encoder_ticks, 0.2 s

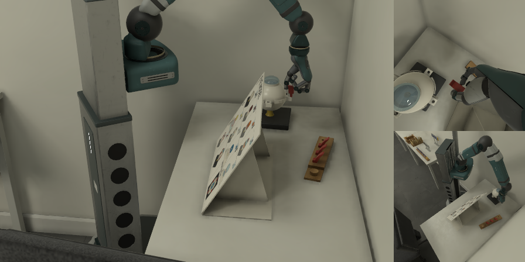R joints 25 38 102 40 20, 494 -176 175, -42 43 -80, 56 -57 -60, 0, tips 23 46 122, 23 69 99, 5 40 64. Torso joints 679. Base. Camera -426 -1558 887, 34 81 -47, 92 -40 -2
2336,2478,3211,2503,2275,0,23,46,122,23,69,99,5,40,64,679,0,0,2048

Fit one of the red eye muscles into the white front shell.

2323,2445,3254,2493,2452,0,23,49,120,23,68,99,5,40,64,679,0,0,2048
